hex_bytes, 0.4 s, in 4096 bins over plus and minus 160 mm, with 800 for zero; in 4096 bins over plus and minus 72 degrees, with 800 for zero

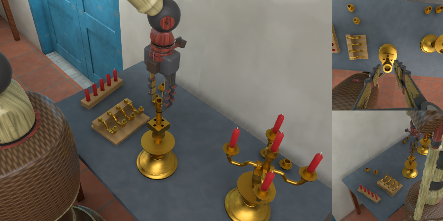R 9 632 703, -1 100 0, 78 0 -63, 43. Base. Camera 1700, 3 70 72, 100 -4 0

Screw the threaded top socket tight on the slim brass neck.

7F88078217FD7F72E8AD0800800800
